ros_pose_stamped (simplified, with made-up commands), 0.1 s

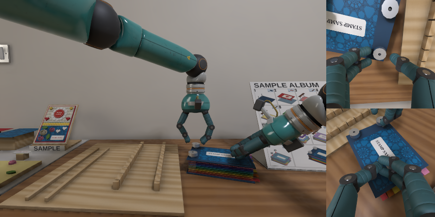R 625 134 63, 14 76 -63, 98 -18 1, 0, tips 0 -5 145, 12 4 146, -12 4 146. L 654 267 74, 0 -1 -100, -45 89 -1, 32, tips 0 25 145, 12 -24 146, -12 -24 146. Base. Head 36 4. Camera 172 53 212, 81 58 -8, 58 -81 0
right_pose: {position: {x: 0.6253, y: 0.1339, z: 0.0635}, orientation: {x: -0.692, y: -0.580, z: -0.333, w: 0.273}}
right_gripper: {position: 0.0000}
right_thumb: {thumb_x: 0.0000, thumb_y: -0.0046, thumb_z: 0.1450}
right_index: {index_x: 0.0115, index_y: 0.0042, index_z: 0.1462}
right_middle: {middle_x: -0.0115, middle_y: 0.0035, middle_z: 0.1456}
left_pose: {position: {x: 0.6540, y: 0.2672, z: 0.0741}, orientation: {x: -0.231, y: 0.973, z: -0.006, w: 0.000}}
left_gripper: {position: 0.0321}
left_thumb: {thumb_x: 0.0000, thumb_y: 0.0252, thumb_z: 0.1454}
left_index: {index_x: 0.0115, index_y: -0.0244, index_z: 0.1463}
left_middle: {middle_x: -0.0115, middle_y: -0.0237, middle_z: 0.1461}
base: {forward: 0.0000, left: 0.0000, turn_left: 0.000}
head: {pan: 0.620, tilt: 0.077}

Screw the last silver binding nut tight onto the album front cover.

right_pose: {position: {x: 0.6250, y: 0.1330, z: 0.0606}, orientation: {x: -0.693, y: -0.580, z: -0.330, w: 0.273}}
right_thumb: {thumb_x: 0.0000, thumb_y: -0.0028, thumb_z: 0.1445}
right_index: {index_x: 0.0115, index_y: 0.0027, index_z: 0.1457}
right_middle: {middle_x: -0.0115, middle_y: 0.0032, middle_z: 0.1459}
left_pose: {position: {x: 0.6541, y: 0.2673, z: 0.0691}, orientation: {x: -0.373, y: 0.928, z: -0.006, w: 0.001}}
left_gripper: {position: 0.0322}
left_thumb: {thumb_x: 0.0000, thumb_y: 0.0249, thumb_z: 0.1453}
left_index: {index_x: 0.0115, index_y: -0.0239, index_z: 0.1463}
left_middle: {middle_x: -0.0115, middle_y: -0.0234, middle_z: 0.1458}
